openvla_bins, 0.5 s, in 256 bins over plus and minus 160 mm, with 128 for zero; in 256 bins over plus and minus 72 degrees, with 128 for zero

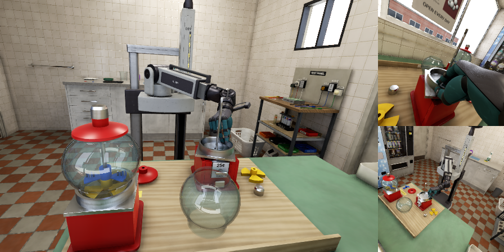R 135 52 679, 2 98 -21, -51 -17 -84, 1, tips 18 43 120, 24 61 123, 6 56 121, -8 29 64, -17 31 56. Base. Camera 401, 6 -95 -32

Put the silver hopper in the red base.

128 129 128 128 128 128 15 128 109 138 129 140 131 126 143 136 129 128 129 128 128 128 128 128 128
